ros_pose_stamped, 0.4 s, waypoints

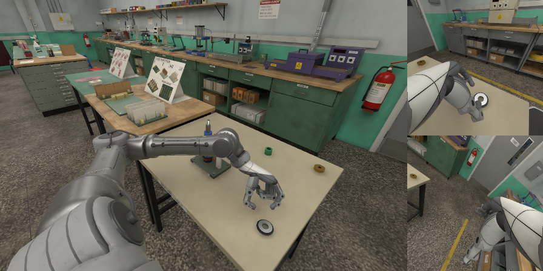R 577 -311 1107, 0 0 -100, 100 0 0, 104, tips 9 -10 133, 25 112 135, 7 113 135, -11 113 131. L 481 217 831, -35 -40 -84, -76 65 0, 25, tips 15 -22 122, 17 -80 123, 7 -47 80, -11 -43 71. Base. Head 49 32. Camera 114 68 1310, 56 64 -53, 75 -66 0
right_pose: {position: {x: 0.5775, y: -0.3112, z: 1.1073}, orientation: {x: -0.707, y: -0.707, z: 0.001, w: 0.001}}
right_gripper: {position: 0.1037}
right_thumb: {thumb_x: 0.0088, thumb_y: -0.0099, thumb_z: 0.1331}
right_index: {index_x: 0.0249, index_y: 0.1122, index_z: 0.1349}
right_middle: {middle_x: 0.0065, middle_y: 0.1127, middle_z: 0.1353}
right_ring: {ring_x: -0.0114, ring_y: 0.1131, ring_z: 0.1313}
left_pose: {position: {x: 0.4812, y: 0.2169, z: 0.8306}, orientation: {x: 0.399, y: -0.873, z: 0.115, w: 0.255}}
left_gripper: {position: 0.0253}
left_thumb: {thumb_x: 0.0149, thumb_y: -0.0218, thumb_z: 0.1224}
left_index: {index_x: 0.0167, index_y: -0.0795, index_z: 0.1233}
left_middle: {middle_x: 0.0070, middle_y: -0.0472, middle_z: 0.0799}
left_ring: {ring_x: -0.0108, ring_y: -0.0433, ring_z: 0.0713}
base: {forward: 0.0000, left: 0.0000, turn_left: 0.000}
head: {pan: 0.852, tilt: 0.553}

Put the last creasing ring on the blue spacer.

right_pose: {position: {x: 0.5775, y: -0.3112, z: 1.1073}, orientation: {x: -0.707, y: -0.707, z: 0.000, w: 0.001}}
left_pose: {position: {x: 0.4762, y: 0.1920, z: 0.7837}, orientation: {x: 0.369, y: -0.888, z: 0.108, w: 0.254}}
left_gripper: {position: 0.0255}
left_thumb: {thumb_x: 0.0146, thumb_y: -0.0218, thumb_z: 0.1224}
left_index: {index_x: 0.0166, index_y: -0.0795, index_z: 0.1234}
left_middle: {middle_x: 0.0071, middle_y: -0.0472, middle_z: 0.0800}
left_ring: {ring_x: -0.0108, ring_y: -0.0433, ring_z: 0.0714}
base: {forward: 0.0000, left: -0.0001, turn_left: 0.000}
head: {pan: 0.849, tilt: 0.554}
